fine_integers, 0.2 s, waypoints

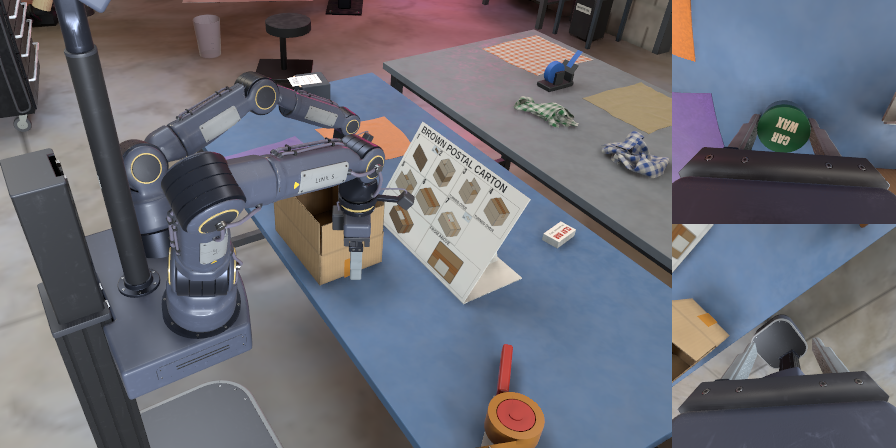R 329 -314 303, 0 0 -100, -53 -85 0, 80. L 655 265 16, 0 0 -100, -1 -100 0, 67. Base. Camera -169 -1072 1083, 41 68 -61, 86 -51 1
32891,-31362,30275,-30150,8716,-61,7978,65521,26476,1609,31399,-108,-48,6684,0,0,0

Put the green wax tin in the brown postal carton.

32945,-31340,30271,-30144,8713,-64,7978,65428,26477,4050,31405,-106,-39,6246,14,-4,0
